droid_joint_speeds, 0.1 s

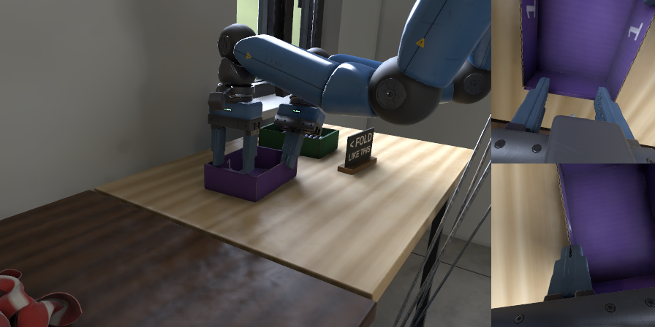R joints -15 0 99 26 -88 114, 439 -16 767, 6 47 -88, 99 -12 0, 1. L joints -16 16 89 -2 -105 -81, 513 99 789, 0 4 -100, -99 12 0, 60. Torso joints 645. Base. Camera 155 820 1061, 39 -86 -32, -90 -43 3

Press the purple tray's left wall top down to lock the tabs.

[0.00, 0.02, -0.03, 0.00, 0.00, 0.00, 1.00, 0.00, 0.00, -0.14, 0.01, 0.13, 0.00, 0.36, 0.000, 0.000, 0.000, 0.00]
